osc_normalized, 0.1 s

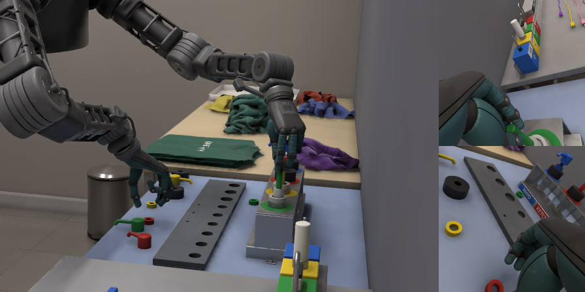R 284 -44 57, 0 0 -100, 79 61 0, 39, tips 15 20 124, 24 73 125, 6 74 125, -10 40 66. L 599 -131 197, 0 -3 -100, -50 87 -3, 4, tips 14 -36 124, 24 -55 126, 7 -56 125, -10 -43 56. Base. Camera 712 -1510 559, -17 96 -23, 98 19 4

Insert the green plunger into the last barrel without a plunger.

[0.000, 0.000, 0.000, 0.000, 0.000, 0.000, 0.20, 0.000, 0.000, 0.000, 0.000, 0.000, 0.000, 0.000, 0.000, 0.000, 0.000, 0.000, 0.000, 0.000, -0.002, -0.003, -0.006, -0.002, 0.000, 1.00, 0.000, 0.000, 0.000, 0.000, 0.000, 0.000, 0.000, 0.000, 0.000, 0.000, 0.000, 0.000, 0.000, 0.000, 0.000]
